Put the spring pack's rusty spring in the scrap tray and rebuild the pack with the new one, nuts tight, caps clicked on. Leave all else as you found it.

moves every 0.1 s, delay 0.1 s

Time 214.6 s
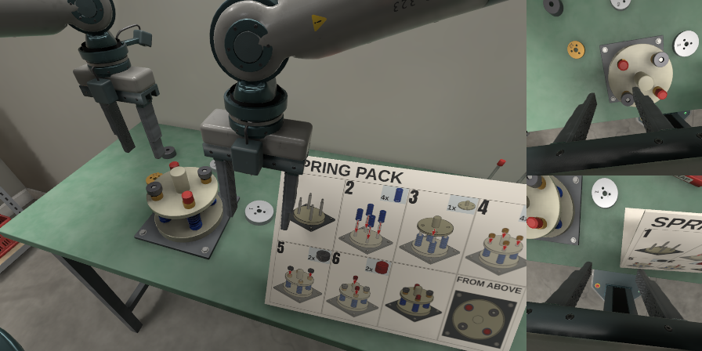C542 R496581316500600500596500472080e576489299 L430578356501600501596500472074e361513306 E517541

L468486470499500501505
L475489476
L481491481
L488494487
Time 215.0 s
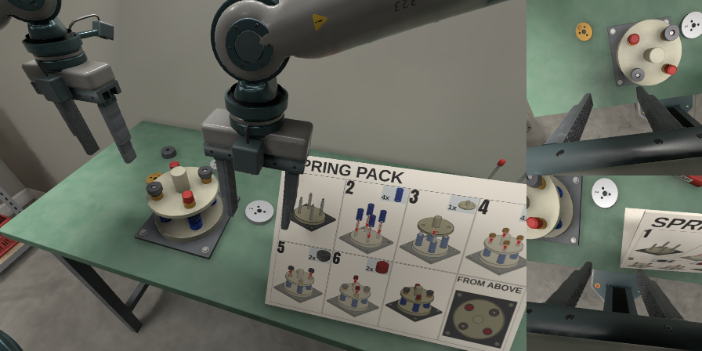C542 R496581316500600500596500472080e576489299 L422574349501600501596500472079e354519299 E517541

hold
hold
hold
hold
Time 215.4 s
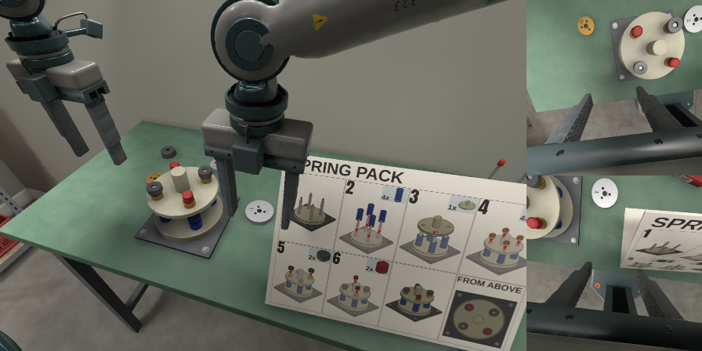C542 R496581316500600500596500472080e576489299 L419573346500600500596500472079e352522297 E517541

hold
hold
hold
hold
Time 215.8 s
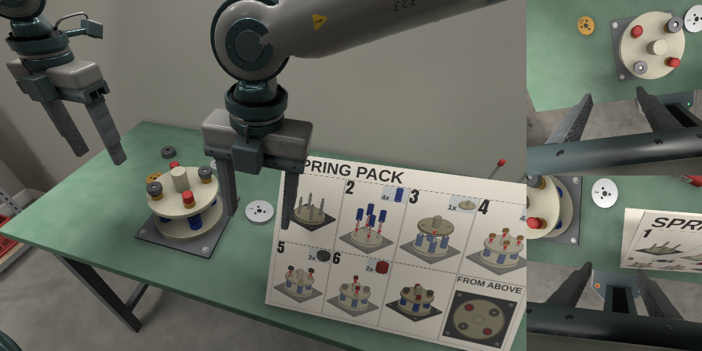C542 R496581316500600500596500472080e576489299 L419573346500600500596500472079e352522297 E517541

hold
hold
hold
hold
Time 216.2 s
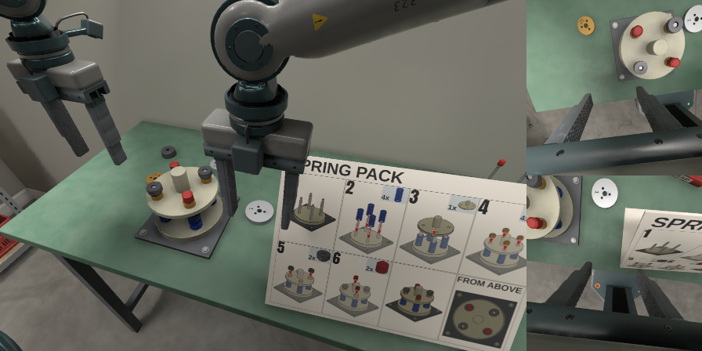C542 R496581316500600500596500472080e576489299 L419573347500600500596500472079e352522297 E517541

done
